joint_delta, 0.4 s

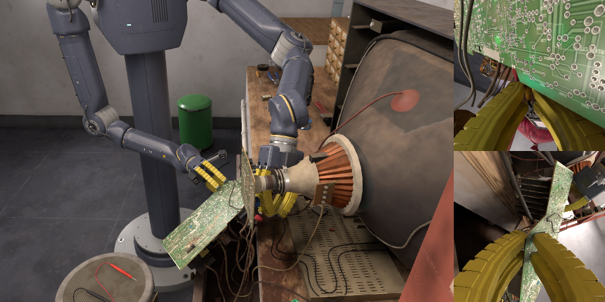R joints 1 -1 -43 79 -100 -45 -121, 547 55 7, 99 13 10, -4 -42 90, 3. L joints 67 17 -75 61 -127 58 -161, 821 41 125, 43 -40 -81, 19 92 -36, 5. Camera 1323 -325 685, -75 38 -54, 45 89 0

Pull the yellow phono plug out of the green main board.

R492501505519514523469497 L500503499506486501525495
